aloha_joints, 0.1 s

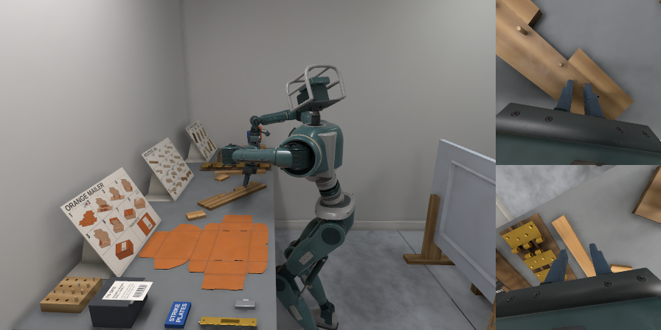R joints 121 59 -124 95 -75 83 22, 470 -350 148, 0 -1 -100, -15 99 0, 41. L joints 87 4 -98 96 -109 84 -78, 421 -58 47, 26 3 -97, 13 -99 1, 20. Torso joints 355. Base. Camera -249 1439 656, 38 -88 -29, -92 -39 -3
[1.524, 0.078, -1.719, 1.684, -1.896, 1.467, -1.359, 0.18, 2.115, 1.024, -2.162, 1.663, -1.310, 1.443, 0.386, 0.37, 0.355, 0.000, 0.000, 0.000]

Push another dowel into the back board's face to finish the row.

[1.521, 0.074, -1.725, 1.674, -1.897, 1.468, -1.362, 0.18, 2.114, 1.022, -2.161, 1.660, -1.309, 1.443, 0.385, 0.37, 0.355, 0.000, 0.000, 0.000]
